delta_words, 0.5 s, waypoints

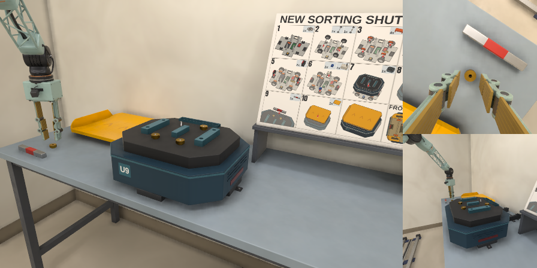R -658 446 1159, 0 100 0, -100 0 9, 45. Base. Camera 510, 1 34 94, 100 -3 0

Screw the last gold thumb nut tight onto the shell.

R left 1 down 37 away 1 B500500500
